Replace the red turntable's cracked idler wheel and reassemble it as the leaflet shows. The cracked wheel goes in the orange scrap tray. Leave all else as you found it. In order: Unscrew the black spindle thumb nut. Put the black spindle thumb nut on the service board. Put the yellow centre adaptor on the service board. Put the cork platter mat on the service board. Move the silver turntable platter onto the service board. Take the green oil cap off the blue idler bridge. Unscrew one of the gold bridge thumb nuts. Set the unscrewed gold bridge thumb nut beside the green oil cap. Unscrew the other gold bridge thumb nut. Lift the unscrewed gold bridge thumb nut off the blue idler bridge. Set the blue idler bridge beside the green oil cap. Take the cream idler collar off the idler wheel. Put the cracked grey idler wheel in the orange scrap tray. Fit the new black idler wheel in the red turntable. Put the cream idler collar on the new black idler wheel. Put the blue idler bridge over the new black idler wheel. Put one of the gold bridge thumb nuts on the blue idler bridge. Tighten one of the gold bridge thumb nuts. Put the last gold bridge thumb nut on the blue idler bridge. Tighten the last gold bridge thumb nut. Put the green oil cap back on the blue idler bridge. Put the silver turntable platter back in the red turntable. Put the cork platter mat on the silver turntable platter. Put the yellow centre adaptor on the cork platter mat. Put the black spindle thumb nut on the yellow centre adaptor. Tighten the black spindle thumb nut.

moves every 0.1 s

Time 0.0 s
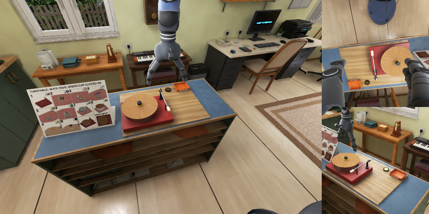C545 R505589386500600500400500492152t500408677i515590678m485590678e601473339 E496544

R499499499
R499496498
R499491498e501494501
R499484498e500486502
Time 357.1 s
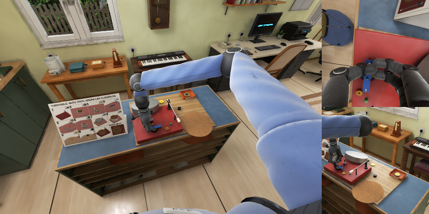C547 R474683376503600503462499592000t500493657i515504659m485505658e575567375 E493546

R499487500t500484503i500515501m500516502e500480501
R499484501498500502500t500480503i500515501m500516502e505475501
R499486503497500503500t500486501i500516501m500515501e507478501
R500494500e504489500
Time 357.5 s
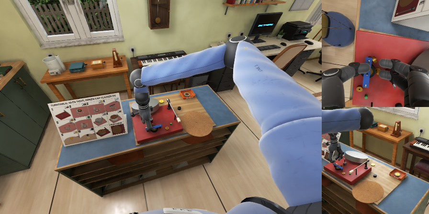C547 R474678377501600501461500592024t500474659i515520659m485522660e575557376 E493546

Rt500498500m500505500e502497500
Rt500499500
hold
R498498499500495500500
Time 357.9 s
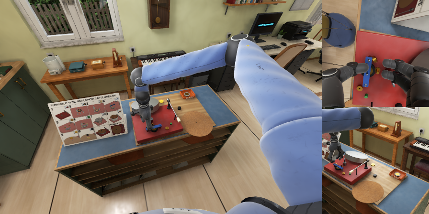C547 R474677377500600500461500592032t500472659i515526660m485526660e576556376 E493546

R497499498500485500500
R496499497500475500500e496493501
R495499496500467500500
R495500496500462500500
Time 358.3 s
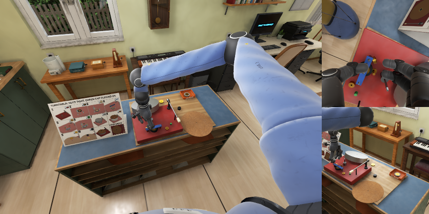C547 R473677376500600500434500575032t500472659i515526660m485526660e574553376 E493546

R494501495500459500500e493490501
R494500495500459500500
R494499495500459499500
R495499495500460499500
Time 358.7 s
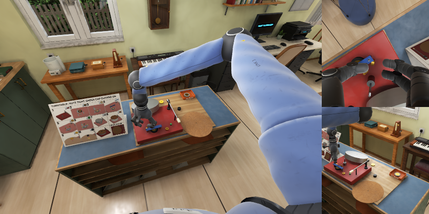C547 R471679375500600500403500524032t500472659i515526660m485526660e570550376 E493546

R495499496500460500500e492488500
R495500496499460500500e492488500
R495500497500459500500e492490500
R495501497500464500500e492493500
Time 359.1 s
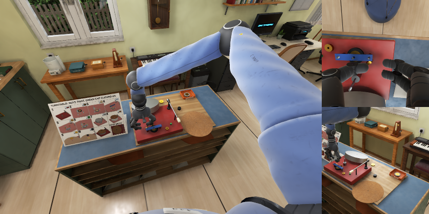C547 R469678374500600500404500473032t500472659i515526660m485526660e566544376 E493546

R496506496500474500500e492498500
R496509497500484500500
R498509498
R499507499
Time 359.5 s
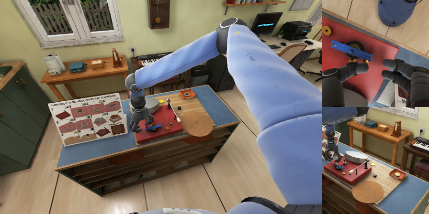C547 R468682373500600500419500442032t500472659i515526660m485526660e563543377 E493546

hold
R499500499
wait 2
R499500499
R499502499
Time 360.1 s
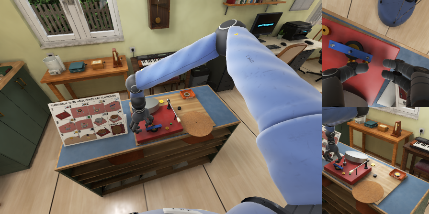C547 R468683373500600500418500442032t500472659i515526660m485526660e563544377 E493546

R499504499
R499504499
R499503499
R499502499
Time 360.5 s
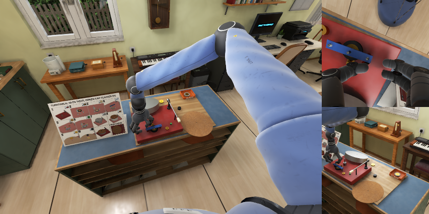C547 R468685373500600500418500442032t500472659i515526660m485526660e563546377 E493546

R499501499
hold
hold
R498500500
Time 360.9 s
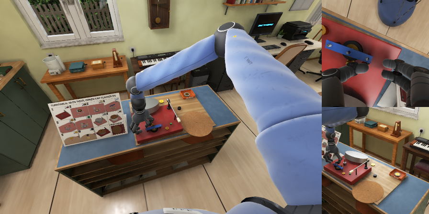C547 R468685373500600500418500442031t500472658i515526660m485526660e562546377 E493546

R497500500
R495500501
R494501501t500499501
R495501501
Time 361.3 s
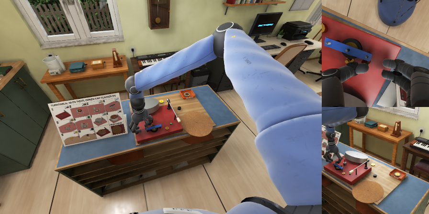C547 R467685374500600500418500442031t500473657i515526660m485526660e561546377 E493546

R495502501t500499502
R495502501
R495502501t500498503
R496501501
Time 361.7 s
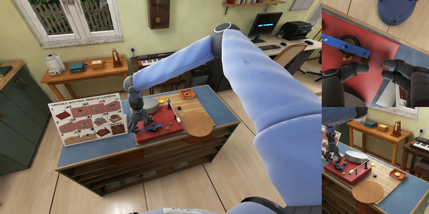C547 R465686375500600500418500442030t500473658i515526660m485526660e559547377 E493546

R495499501
R495498501t500498502
R494498502t500498501
Rt500500499
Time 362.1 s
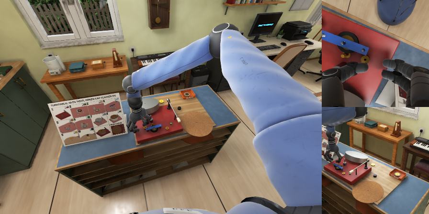C547 R463685376500600500418500442033t500471660i515526660m485526660e558547377 E493546

hold
R499498499
Rt500501499
hold
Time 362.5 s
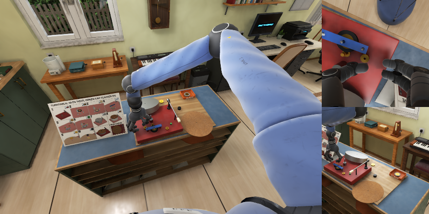C547 R462685376500600500418500442032t500472659i515526660m485526660e558547377 E493546

hold
R504501496
R508503494
R507505495
R504505497
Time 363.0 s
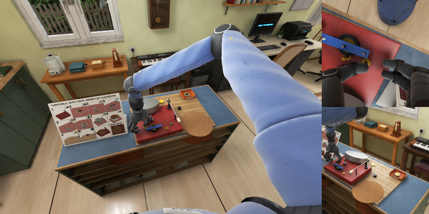C547 R465687375500600500418500442032t500472658i515526660m485526660e560548377 E493546

R501504498
hold
hold
hold
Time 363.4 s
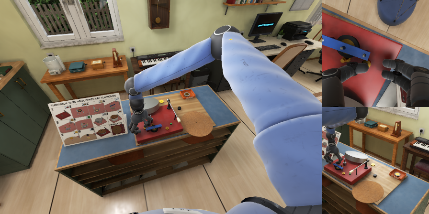C547 R465688375500600500418500442032t500472658i515526660m485526660e560549377 E493546

hold
R499500499
R499501499
R499501499
R499501499
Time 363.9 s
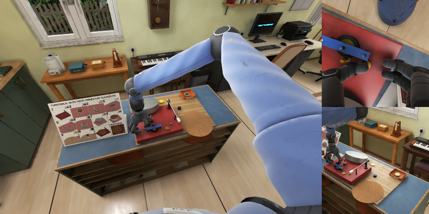C547 R465689375500600500418500442031t500472658i515526660m485526660e560549377 E493546

hold
R499499499
hold
Rt500499501
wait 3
R498499498
R496499498
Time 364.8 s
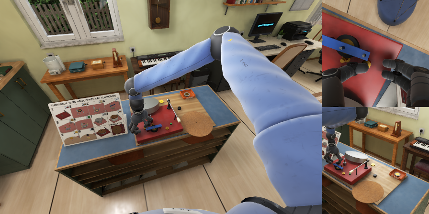C547 R465688375500600500418500442032t500472659i515526660m485526660e560549377 E493546

R494499498
R492500498
R491500498
R491499498
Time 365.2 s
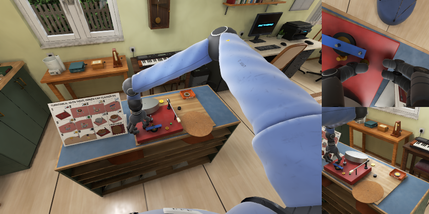C547 R462688375500600500418500442032t500471659i515526660m485526660e557550377 E493546

R492499498
R493500498
R494499499
R496499499t500501500
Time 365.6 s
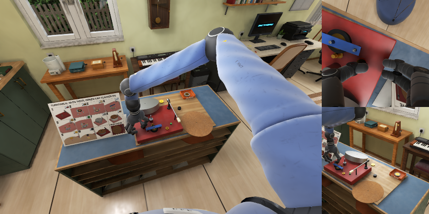C547 R460689374500600500418500442032t500471659i515526660m485526660e555550377 E493546

R498497499
R499495499
R499491499
R499489499
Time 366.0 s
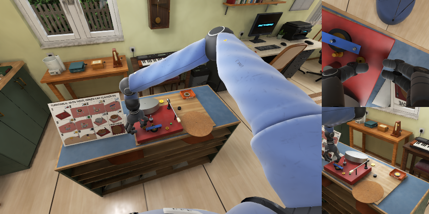C547 R459687374500600500418500442031t500472659i515526660m485526660e555549377 E493546

R499492499
hold
hold
R500495499500488500500
